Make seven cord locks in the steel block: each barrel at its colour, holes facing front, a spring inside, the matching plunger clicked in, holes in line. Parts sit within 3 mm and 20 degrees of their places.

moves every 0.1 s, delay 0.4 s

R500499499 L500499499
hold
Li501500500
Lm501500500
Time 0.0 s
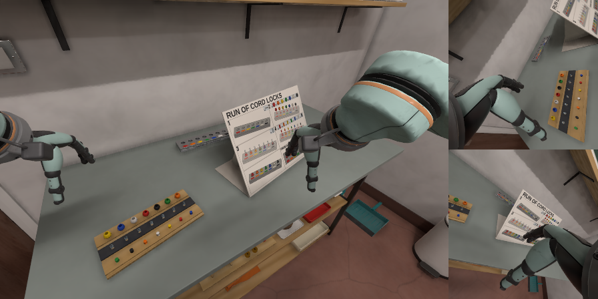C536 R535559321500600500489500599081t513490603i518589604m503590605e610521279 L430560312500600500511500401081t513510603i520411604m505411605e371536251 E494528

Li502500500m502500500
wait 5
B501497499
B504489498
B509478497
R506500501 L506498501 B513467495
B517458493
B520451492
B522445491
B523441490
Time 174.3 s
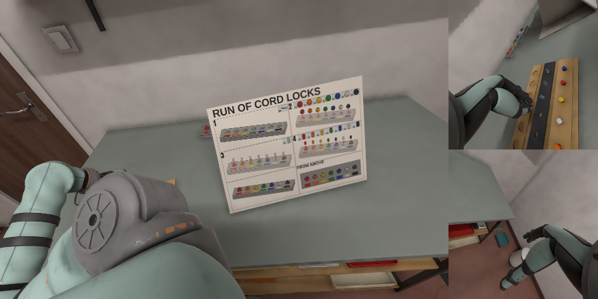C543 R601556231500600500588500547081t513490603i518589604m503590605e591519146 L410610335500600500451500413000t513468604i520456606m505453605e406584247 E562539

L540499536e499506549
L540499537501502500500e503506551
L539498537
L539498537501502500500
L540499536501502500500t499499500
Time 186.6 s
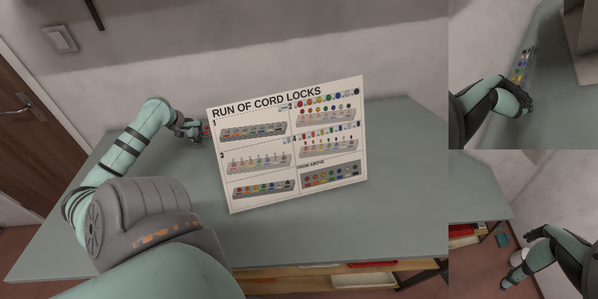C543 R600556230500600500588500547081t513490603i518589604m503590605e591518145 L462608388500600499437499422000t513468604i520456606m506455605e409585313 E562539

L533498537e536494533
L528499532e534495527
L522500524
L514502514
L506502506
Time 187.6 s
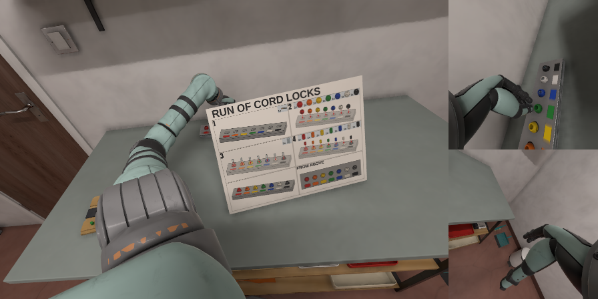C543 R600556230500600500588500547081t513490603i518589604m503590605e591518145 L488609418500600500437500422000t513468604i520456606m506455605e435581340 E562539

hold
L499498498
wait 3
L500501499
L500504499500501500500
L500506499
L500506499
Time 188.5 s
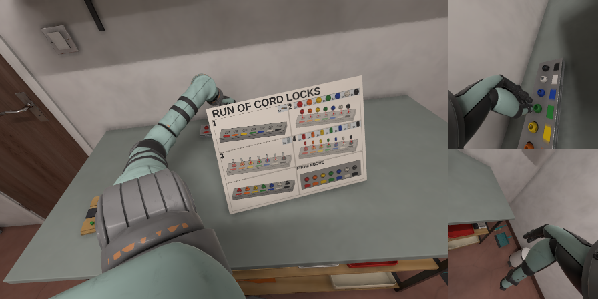C543 R600556230500600500588500547081t513490603i518589604m503590605e591518145 L488610418500600500437500422000t513468604i520456606m506455605e435582340 E562539

L500505499
L500505498
hold
hold
hold
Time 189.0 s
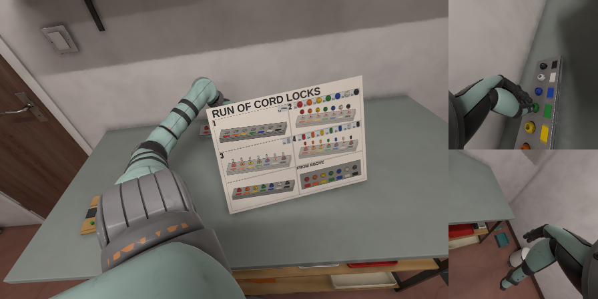C543 R600556230500600500588500547081t513490603i518589604m503590605e591518145 L488613418500600500437500423000t513468604i520456606m506455605e435583340 E562539

Lt500499500i500500499
Lt500501500i500497500m500497500
Lt500504500i501493500m500494500
Lt500505500m500494500
Li500495500
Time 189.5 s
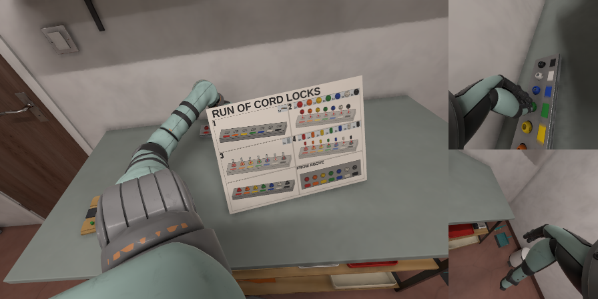C543 R600556230500600500588500547081t513490603i518589604m503590605e591518145 L488615418500600500437500423000t513468604i520456605m506455605e435584339 E562539

Lt500502500
L499495499
L499489499
L495484493
L488483483
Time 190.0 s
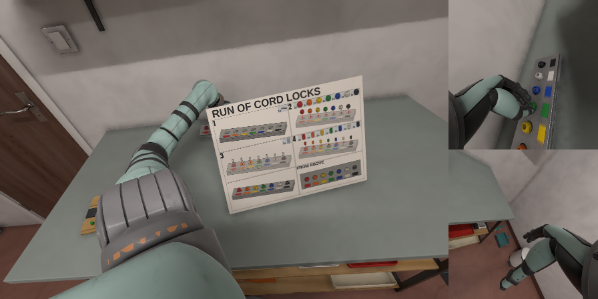C543 R600556230500600500588500547081t513490603i518589604m503590605e591518145 L488615418500600500437500423011t513473605i521449605m506449605e435584339 E562539

L480486473
L472492465e468505475
L468496460e467508469
L468498458
L468499458
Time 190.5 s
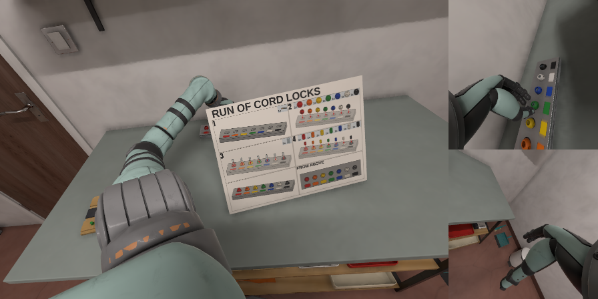C543 R600556230500600500588500547081t513490603i518589604m503590605e590518144 L485609413500600500437500423012t513473604i520448605m506449605e427582335 E562539

L467499458
L467499458e474503458
L467499458e478504456
L467499458e480501454
L467499458e482498452
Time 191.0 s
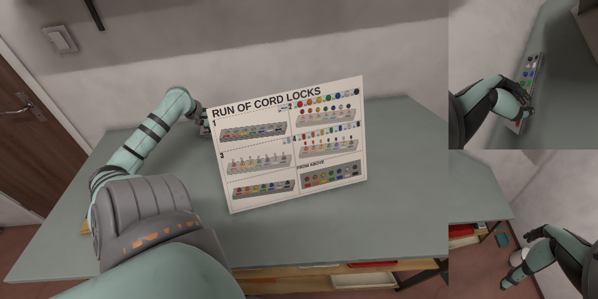C543 R600556230500600500588500547081t513490603i518589604m503590605e591518145 L468607392500600501437501423012t513473604i520448605m506449605e410585315 E562539

L467499458e485497450
L466500458e489497447
L467499458e494497447
L467499458
L467500458
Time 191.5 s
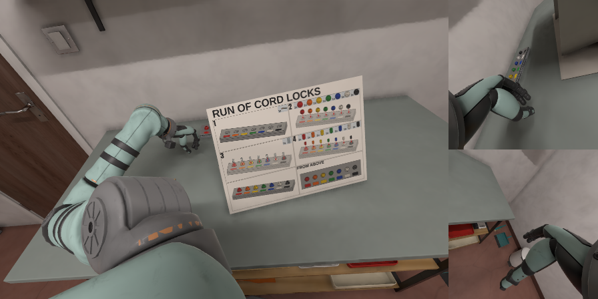C543 R601556230500600500588500547081t513490603i518589604m503590605e591518145 L452608371500600501437501423012t513473604i520448605m506449605e401586295 E562539

L467501458e506492448
L470505463e511497456
L476511470e514502466
L484514480e513506477
L493514491
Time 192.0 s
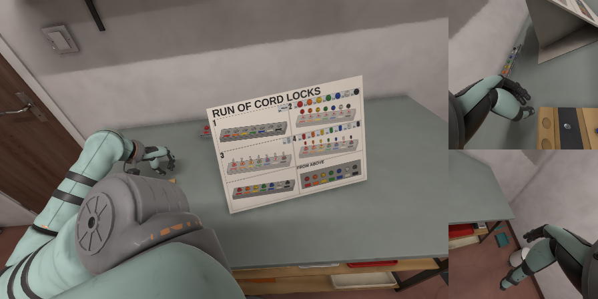C543 R601556230500600500588500547081t513490603i518589604m503590605e591518145 L435608349500600501437501423012t513473604i520448605m506449605e399584265 E562539

L498511498
hold
hold
hold
L499503500
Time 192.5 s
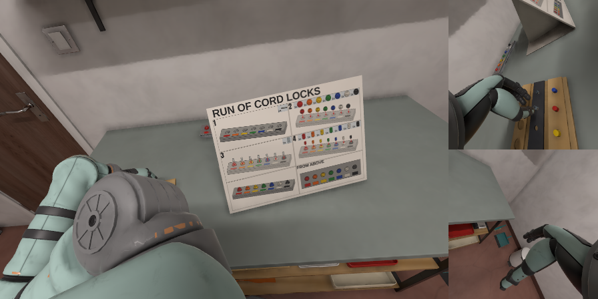C543 R600556230500600500588500547081t513490603i518589604m503590605e591518145 L424614335500600500437500423012t513473604i520448605m506449605e406587248 E562539

L499508500500499500500
L500509500
L500508500
hold
hold
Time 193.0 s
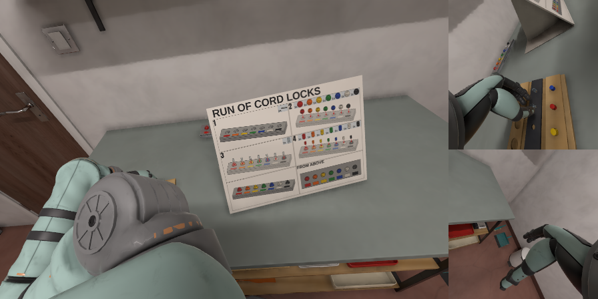C543 R600556230500600500588500547081t513490603i518589604m503590605e591518145 L424616335500600500437500423012t513473604i520448605m506449605e407588248 E562539

hold
hold
hold
L499500501
hold
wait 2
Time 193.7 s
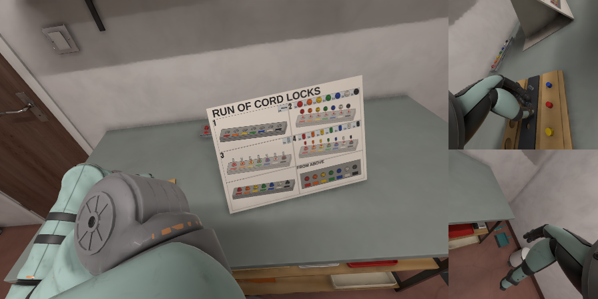C543 R600556230500600500588500547081t513490603i518589604m503590605e591518145 L424619335500600500437500422012t513473604i520448605m506449605e408590248 E562539

Lt500495500i500505500m500505500
hold
Lt500495500i500505500m500505500
Lt500495500i500506500m500505500
Lt500495500i500505500m500505500
Lt500499499i499501499m500500499
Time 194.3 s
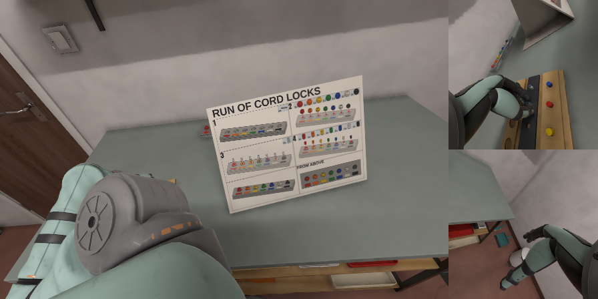C543 R600556230500600500588500547081t513490603i518589604m503590605e591518145 L424619335500600500437500422006t513470605i520451605m506452605e408590248 E562539

Lm500499500
hold
L500498500
L500496500
L499493500i500501500
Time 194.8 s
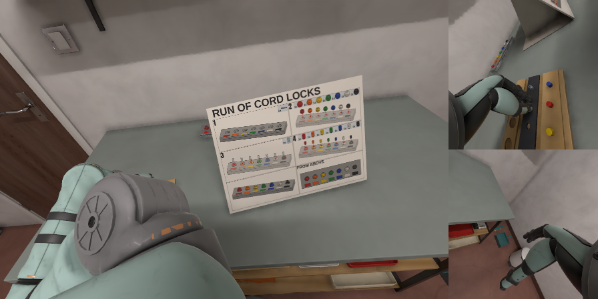C543 R600556230500600500588500547081t513490603i518589604m503590605e591518145 L424619335500600500437500422000t513467604i520454605m506455605e408590248 E562539

L499488499
L503481504e491491506
L508475512e486489516
L515477523e483491529
L523486535500500500500
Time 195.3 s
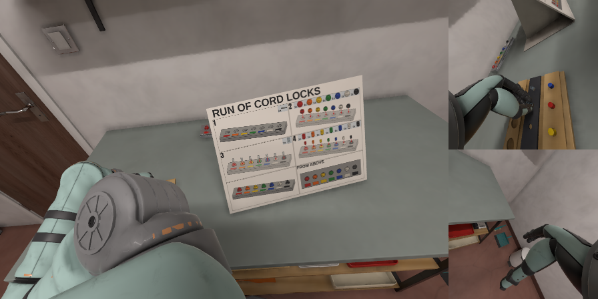C543 R600556230500600500588500547081t513490603i518589604m503590605e591518145 L424617335500600500437500422001t513468604i520453605m506455605e407588248 E562539

L528493543
L530497545e495505555
L530498545501500500500e501507555
L530498544e505505554
L530498544e510505553
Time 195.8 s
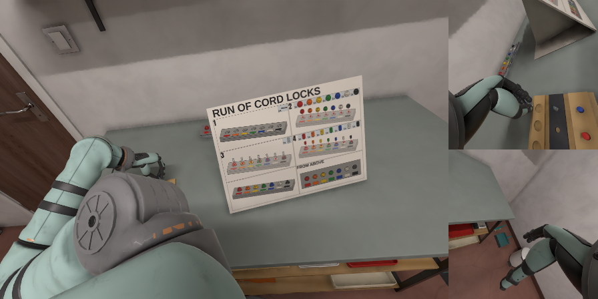C543 R601556230500600500588500547081t513490603i518589604m503590605e591518145 L434608350500600499437499422001t513468604i520454605m506455605e398584267 E562539

L530498544
L530498544
L530499544
L529498544e525501546
L530498544e529500544
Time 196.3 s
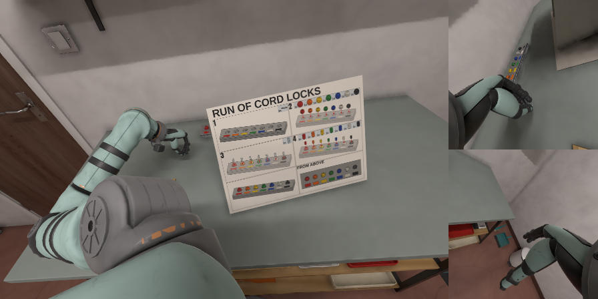C543 R601556230500600500588500547081t513490603i518589604m503590605e591518145 L449608373500600499437499422001t513468604i520454605m506455605e400585292 E562539

L530498544e531497542
L529498544e533495540
L527498541e533495535
L524498535e532495529
L518500526502500500500
